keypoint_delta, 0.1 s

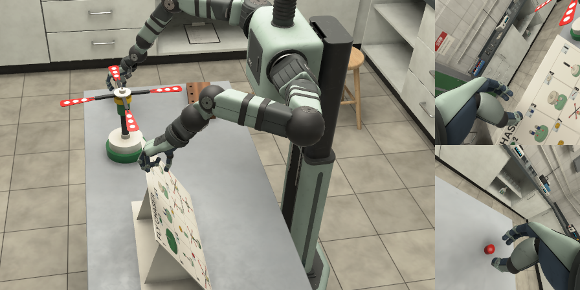R -354 1242 1948, 1 100 0, -94 1 35, 38, tips 12 14 104, 20 65 105, 6 64 105, -8 33 55. L -120 972 1150, -1 100 -1, 100 1 -5, 34, tips 12 -16 105, 20 -62 106, 5 -63 105, -8 -33 56. Base. Camera 1292, 2 61 79, 100 -4 0

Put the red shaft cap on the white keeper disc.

R496513500505501498497501501t500499500i500500500m500500499r500500500 L500500500504500500495500500t500501500i500500500m500500500r500500500 B500500500
